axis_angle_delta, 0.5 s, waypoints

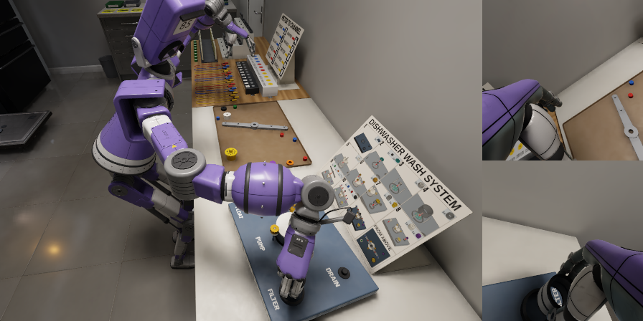R 397 -685 127, 0 0 -100, -60 -80 0, 46, tips 15 16 124, 24 76 125, 6 77 125, -10 42 56. L 419 238 333, 0 0 -100, -100 0 0, 96, tips 15 12 123, 21 -106 124, 4 -106 125, -13 -107 122. Base. Camera 235 -918 730, 12 74 -66, 99 -16 -1

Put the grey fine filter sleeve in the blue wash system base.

right position: 0.3 -0.3 -3.3; rotation: 0.81 -0.58 0.01 9.5; gripper: 3.1; thumb: 0.1 1.2 -0.2; index: 0.0 -0.6 0.0; middle: 0.0 -0.5 -0.1; ring: 0.0 -0.1 0.1
base: 0.0 0.0 0.0
